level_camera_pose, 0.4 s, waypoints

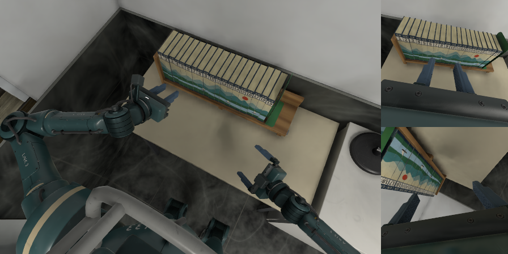R 156 784 183, -46 44 77, -47 62 -63, 110. L -107 598 366, 48 51 71, 83 1 -56, 39. Base. Camera 1695, -6 92 38, 100 7 0
R539696296454544577453562437110 L473650342548551571583501444039 B500500500

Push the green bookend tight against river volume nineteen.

L473649342 B550563538
